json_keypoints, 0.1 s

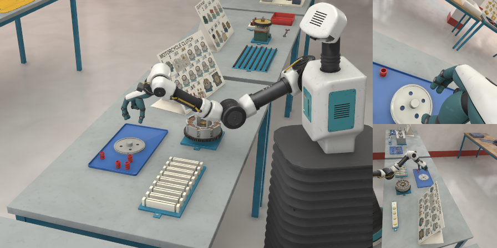R 709 -217 136, 8 9 -99, 79 -62 1, 47, tips 15 16 125, 23 78 125, 6 78 125, -10 40 66, -21 39 60. Base. Camera 722 1578 1054, -11 -88 -47, -99 12 1
{"arm": {"points": [700.3, -227.7, 255.1, 683.0, -196.7, 135.6, 735.9, -238.1, 136.1], "thumb": [15.0, 15.5, 124.5], "index": [23.3, 77.8, 125.5], "middle": [6.2, 77.6, 125.1], "ring": [-9.6, 40.3, 65.9], "little": [-20.9, 38.8, 59.6]}, "base": [0.0, 0.0, 0.000]}

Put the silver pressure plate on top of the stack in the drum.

{"arm": {"points": [707.2, -242.8, 242.0, 695.4, -204.7, 123.9, 747.5, -247.0, 124.1], "thumb": [15.1, 15.6, 124.5], "ring": [-9.7, 40.2, 65.9], "little": [-20.6, 38.8, 59.6]}, "base": [-0.1, 0.2, 0.000]}
